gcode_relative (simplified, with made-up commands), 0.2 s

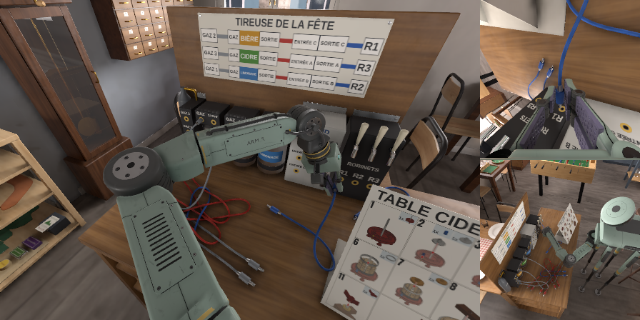R 728 -62 125, 20 -48 -85, 9 88 -48, 15. Base. Camera 235 33 563, 72 30 -63, 38 -92 0

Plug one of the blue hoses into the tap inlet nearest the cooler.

G91 G1 X24.5 Y-12.6 Z-22.9 A-4.6 B2.0 C2.2 S0.0
